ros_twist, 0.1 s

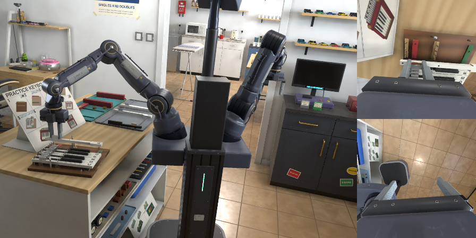R 286 -425 1108, 0 0 -100, 0 -100 0, 110. L -77 667 948, 0 0 -100, -15 -99 0, 27. Base. Camera -1364 230 1544, 93 -8 -35, -6 -100 8

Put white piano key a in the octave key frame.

right_twist: {linear: {x: 0.000, y: 0.000, z: 0.000}, angular: {x: 0.00, y: 0.00, z: 0.00}}
right_gripper: {position: 0.110}
left_twist: {linear: {x: 0.009, y: 0.000, z: -0.032}, angular: {x: 0.00, y: 0.00, z: 0.00}}
left_gripper: {position: 0.000}
cmd_vel: {linear: {x: 0.000, y: 0.000}, angular: {z: 0.00}}
